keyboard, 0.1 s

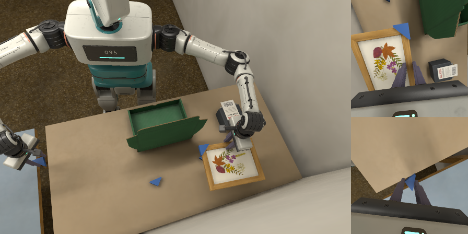R -501 1012 214, 0 100 0, -33 0 -94, 33. L 322 903 277, 0 100 0, -19 0 98, 22. Base. Camera 1959, 9 91 40, 100 -10 0

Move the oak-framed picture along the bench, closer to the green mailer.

R> x13 L> a23 r4 s7 x13
